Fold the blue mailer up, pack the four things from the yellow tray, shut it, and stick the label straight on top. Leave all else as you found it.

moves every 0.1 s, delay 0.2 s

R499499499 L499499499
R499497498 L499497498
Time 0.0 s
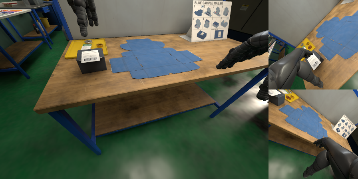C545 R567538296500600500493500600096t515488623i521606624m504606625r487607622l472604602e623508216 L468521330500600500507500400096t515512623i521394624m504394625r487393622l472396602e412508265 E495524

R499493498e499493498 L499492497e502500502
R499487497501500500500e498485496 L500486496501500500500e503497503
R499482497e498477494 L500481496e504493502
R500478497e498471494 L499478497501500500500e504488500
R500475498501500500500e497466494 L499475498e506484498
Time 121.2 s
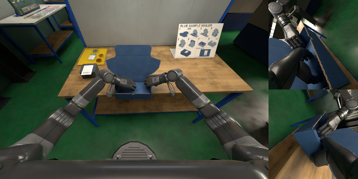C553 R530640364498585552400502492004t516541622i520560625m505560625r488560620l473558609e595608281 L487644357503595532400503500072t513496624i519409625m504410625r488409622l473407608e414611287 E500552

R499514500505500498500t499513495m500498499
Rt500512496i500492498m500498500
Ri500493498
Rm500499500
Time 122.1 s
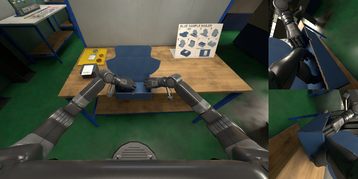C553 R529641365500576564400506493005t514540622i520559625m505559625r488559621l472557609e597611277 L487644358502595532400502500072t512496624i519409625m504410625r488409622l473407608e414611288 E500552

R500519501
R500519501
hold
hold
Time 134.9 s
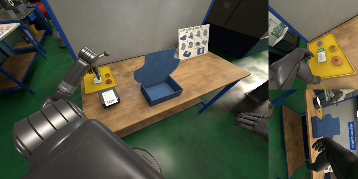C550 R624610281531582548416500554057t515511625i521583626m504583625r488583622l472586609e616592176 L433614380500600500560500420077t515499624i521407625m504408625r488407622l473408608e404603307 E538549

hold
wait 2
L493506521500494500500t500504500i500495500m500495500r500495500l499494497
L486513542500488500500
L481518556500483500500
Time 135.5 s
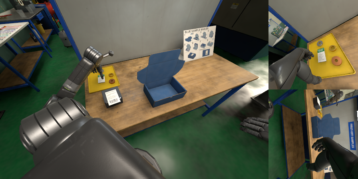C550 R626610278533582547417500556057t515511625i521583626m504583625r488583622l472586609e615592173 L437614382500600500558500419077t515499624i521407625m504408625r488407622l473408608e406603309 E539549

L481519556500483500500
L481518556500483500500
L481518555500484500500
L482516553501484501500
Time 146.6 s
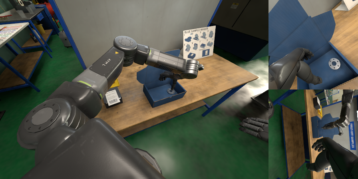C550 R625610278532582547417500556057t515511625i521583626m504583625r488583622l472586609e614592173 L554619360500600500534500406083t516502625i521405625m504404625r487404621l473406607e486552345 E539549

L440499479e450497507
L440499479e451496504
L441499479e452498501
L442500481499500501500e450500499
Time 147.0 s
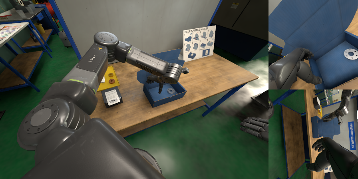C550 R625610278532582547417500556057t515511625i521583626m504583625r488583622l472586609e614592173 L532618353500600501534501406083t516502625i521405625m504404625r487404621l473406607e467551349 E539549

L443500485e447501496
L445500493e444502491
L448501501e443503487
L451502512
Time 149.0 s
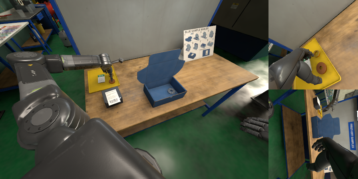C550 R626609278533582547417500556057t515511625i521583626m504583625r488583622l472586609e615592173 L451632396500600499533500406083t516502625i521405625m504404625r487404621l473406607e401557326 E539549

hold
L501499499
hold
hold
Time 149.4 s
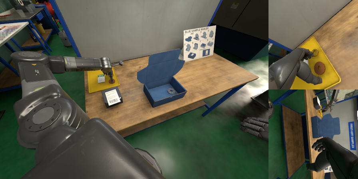C550 R626610278533582547417500556057t515511625i521583626m504583625r488583622l472586609e615592173 L450636397500600500533500406083t516502625i521405625m504404625r487404621l473406607e401558327 E539549

L503499500
hold
hold
L501499499
hold
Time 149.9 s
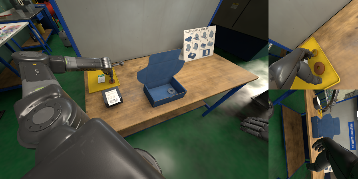C550 R626609278533582547417500556057t515511625i521583626m504583625r488583622l472586609e615592173 L451636397500600500533500406083t516502625i521405625m504404625r487404621l473406607e402558327 E539549

hold
L500508499t499497500i500503500m500503500r500504500l499504502
L500517499t499492500i500509500m500509500r500510500l499510502
L500524499t500489500i500512500m500512500r500513500l499512501
L500522499t500489500i500512500m500512500r500513500l500511500
L500514499t500490500i500512500m500512500r500512500l500504500
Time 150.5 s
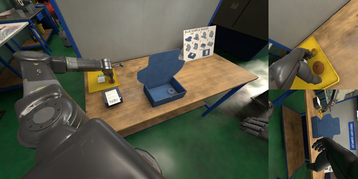C550 R626609278533582547417500556057t515511625i521583626m504583625r488583622l472586609e615592173 L451639396500600500533500406076t515499625i521408625m504408625r487408621l473411609e403558328 E539549

L500505499t500490500i500505500m500505500r500505500l500504500
Lt500491500i500505500m500505500r500504500
L500501499t500498500m500501500r500504500l500504500
Lt501487498i500509499m500504499
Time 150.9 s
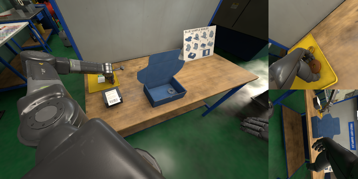C550 R626610278533582547417500556057t515511625i521583626m504583625r488583622l472586609e615592173 L451645396500600500533500406052t515488625i521421626m504421625r488423621l473421609e404559329 E539549

Lt502475495i499514497m501507498
Lt502471494i499516497m501508498
Lt502470493i499519496m501511498l500501500
Lr500504500l500504500
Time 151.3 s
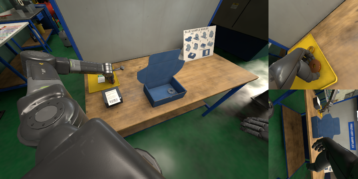C550 R626610278533582547417500556057t515511625i521583626m504583625r488583622l472586609e615592173 L451645396500600500533500406047t515485624i521423625m504422625r488427621l473424609e405559330 E539549

Lm500511498
L500497500t502473494i500518497l500503500
L500492500t502475495i500517497m500510498
L500483500t502477495i500516497m500509498
L500476500t501485498i499511499m500507499
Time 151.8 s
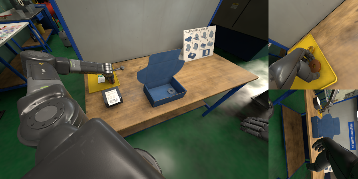C550 R626610278532582547417500556057t515511625i521583626m504583625r488583622l472586609e615592173 L451645396500600500533500406047t515485624i521423625m504423625r488431621l473428609e404559330 E539549

L500479499t501486498i499510499
Lt501486498m501506499
Lt501486498
Lt501487498
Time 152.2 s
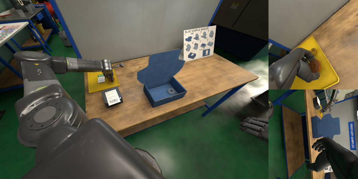C550 R626609278533582547417500556057t515511625i521583626m504583625r488583622l472586609e615592173 L451639396500600500533500406047t515485625i521423626m503423626r488431621l473429609e402558327 E539549

Li500509498
L504487497
L508467491t501484498i499510498
L514453483t501481497i499511498m500506498
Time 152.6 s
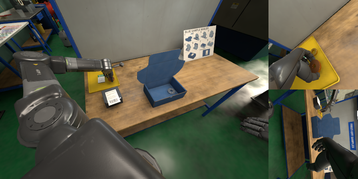C550 R626609278533582547417500556057t515511625i521583626m504583625r488583622l472586609e615592173 L451638396500600500534500406048t515486624i521424626m504423626r488431621l473429609e402558327 E539549

L518453476t501480497i499512498m500507498
L524464470t501479497
L529477465
L533489459
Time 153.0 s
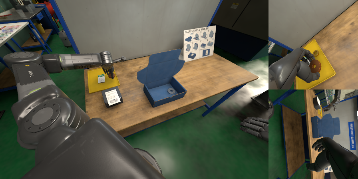C550 R626609278533582547417500556057t515511625i521583626m504583625r488583622l472586609e615592173 L455624391500600500534500406047t515486624i521424625m504424626r488431621l473429609e399557324 E539549

L537496455
L538498453t501481497
L538499453e524496522
L538499454e530494526
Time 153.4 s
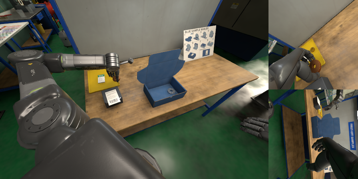C550 R626610278533582547417500556057t515511625i521583626m504583625r488583622l472586609e615592173 L469618373500600500534501406047t515486624i521424625m504423626r488431621l473429609e402557327 E539549

L538499454
L539499457
L540498462
L543499471e556497527
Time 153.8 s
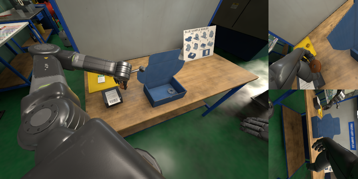C550 R626610278532582547417500556057t515511625i521583626m504583625r488583622l472586609e615592173 L483618356500600501534501406047t515486624i521424625m504424626r488431621l473429609e413555336 E539549

L545499480e558496523
L548499490
L550499499t501482497i500511498
L552499508
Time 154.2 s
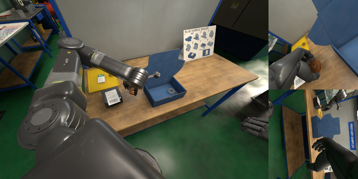C550 R625609278533582547417500556057t515511625i521583626m504583625r488583622l472586609e615591173 L500617345499600500534501406047t515486624i521424625m504424626r488431621l473429609e434554346 E539549

L554500514
L555500518e548498502
L555499519500500499500
L555498520
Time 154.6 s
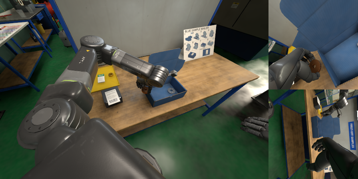C550 R625609278533582547417500556057t515511625i521583626m504583625r488583622l472586609e615591173 L520618348499600500534500406047t515486624i522424625m504424626r488431621l473429609e454554350 E539549

L555500520
L554500520
L552502519e547501488
L541513515
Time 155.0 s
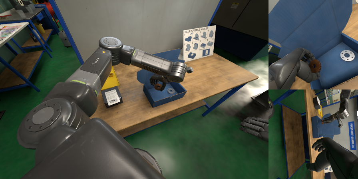C550 R625610278532582547417500556057t515511625i521583626m504583625r488583622l472586609e614592173 L542619356499600499534500406047t515486624i522424625m504424626r488431621l473429609e473555349 E539549

L524530510
L509547505
L500554503
L498549501e508527494
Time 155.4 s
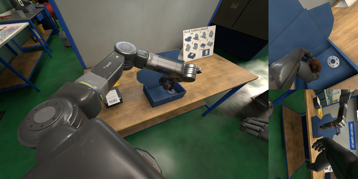C550 R625610278532582547417500556057t515511625i521583626m504583625r488583622l472586609e614592173 L557627360499600499534500406047t515486624i522424625m504424626r488431621l473429609e488558344 E539549

L498535500e507519495
L499520500e504510497
L498507500
hold
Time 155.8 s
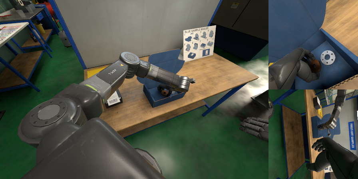C550 R625610278532582547417500556057t515511625i521583626m504583625r488583622l472586609e614592173 L557644361500600500534500406047t515486624i522424625m504424626r488431621l473429609e491569342 E539549

Lt502480497i499511498
hold
L498500500t501485498i499509499m500505499
Lt500495500i500503500m500502500
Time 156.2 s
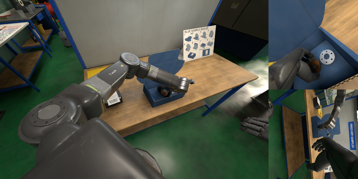C550 R625610278532582547417500556057t515511625i521583626m504583625r488583622l472586609e614591173 L557645361500600500534500406047t515486624i521424625m504424625r488431621l473429609e491569342 E539549

L499499500t500501500i500499500m500499500r500499500l500499500
L499498500t500501500i500499500m500499500r500498500l500498500
L499494500t500501500i500498500m500498500r500497500l500497500
L499475500t500502500i500498500m500497500r500497500l500497500
L499454500t500505500i500494500m500494500r500493500l500493500
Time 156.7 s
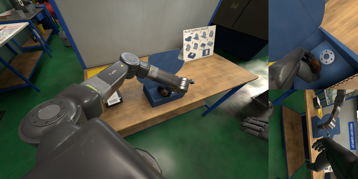C550 R625610278532582547417500556057t515511625i521583626m504583625r488583622l472586609e614592173 L557645361500600500534500406051t515488625i521422626m504422625r488430621l473427609e491569342 E539549

L498441500t500509500i500489500m500489500r500483500l500483499e494468506
L494444498t500509500i500489500m500489500r500482500l500483498e490468506
L481457493t500505500
L465475488
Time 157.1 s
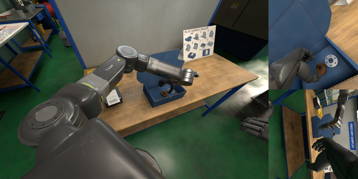C550 R625610278532582547417500556057t515511625i521583626m504583625r488583622l472586609e614592173 L557628361500600500534500406066t515495625i521414626m504414626r487417622l473414609e489563344 E539549

L452488484
L446494482
L443498481e453497508
L443498480e455495505
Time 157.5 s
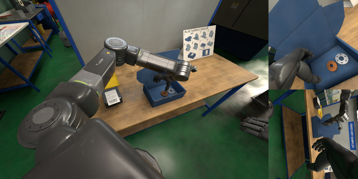C550 R625610278532582547417500556057t515511625i521583626m504583625r488583622l472586609e614592173 L544619356500600500534500406074t515498625i521409626m504409625r487409621l473407607e478555348 E539549

L443498480
L443499482
L446499488
L448501495
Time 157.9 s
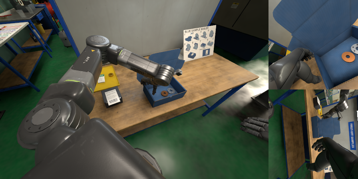C550 R625609278532582547417500556057t515511625i521583626m504583625r488583622l472586609e614591173 L522618349500600500534500406074t515498625i521409626m504409625r487409621l473407607e460554350 E539549

L451502504
L453504513e447500486
L457505524500501501500e446499483
L460505532500502500500e448500479
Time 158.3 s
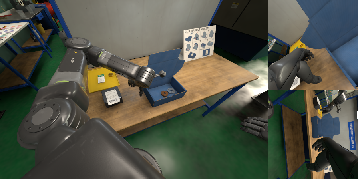C550 R625609278532582547417500556057t515511625i521583626m504583625r488583622l472586609e615592173 L503618348500600500534500406074t515498625i521409626m504409625r487409621l473407607e440555348 E539549

L462507539e453502478
L464506544500501500500
L465507547500502500500
L465507547
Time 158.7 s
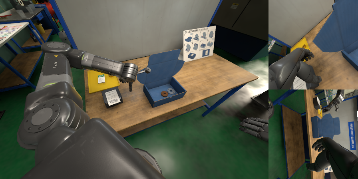C550 R626610278532582547417500556057t515511625i521583626m504583625r488583622l472586609e615592173 L489621359500600500532500405074t515498625i521409626m504409625r487409621l473407607e420555341 E539549

L464507547501501500500
L465507546501501500500
L465507547501502500500
L465507547
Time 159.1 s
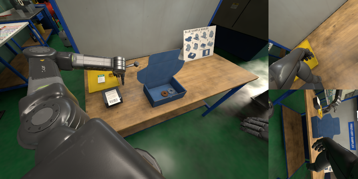C550 R626610278532582547417500556057t515511625i521583626m504583625r488583622l472586609e615592173 L474624379500600499530499405074t515498625i521409626m504409625r487409621l473407607e409556333 E539549

L465507547501501500500
L466507546501501500500
L466507547500502500500
L467509545
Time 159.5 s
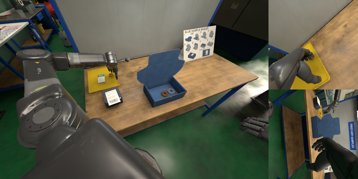C550 R626610278533582547417500556057t515511625i521583626m504583625r488583622l472586609e615592173 L461627398500600500528500404074t515498625i521409626m504409625r487409621l473407607e405557330 E539549

L472516538501501500500e510499510
L479521529
L488516518
hold
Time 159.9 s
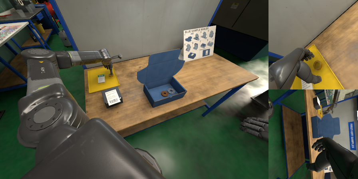C550 R626610278533582547417500556057t515511625i521583626m504583625r488583622l472586609e615592173 L448633414500600499526499403074t515498625i521409626m504409625r487409621l473407607e407558331 E539549

hold
hold
hold
hold
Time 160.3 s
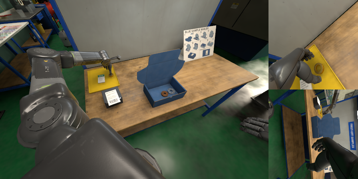C550 R626610278533582547417500556057t515511625i521583626m504583625r488583622l472586609e615592173 L446636417500600500526500403074t515498625i521409626m504409625r487409621l473407607e409558333 E539549

L500508498t500498500i500502500m500503500r500503500l500508502
L500517497t500493500i500508500m500508500r500509500l500514502
L500524496t500489500i500511500m500512500r500513500l500516501
L501522498t500489500i500511500m500512500r500512500l500512500
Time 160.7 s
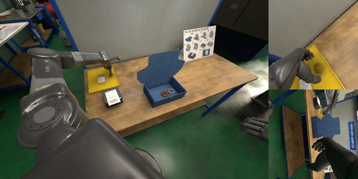C550 R626610278533582547417500556057t515511625i521583626m504583625r488583622l472586609e615592173 L446638417500600500526500403072t515497625i521410626m504410625r488410621l473411609e410558334 E539549

L500514499t500490500i500512500m500512500r500512500l500504500
Lt500490500i500507500m500505500r500505500l500503500
Lt500490500i500506500m500505500r500505500
L500501499t500497499m500502499r500504500l500504500
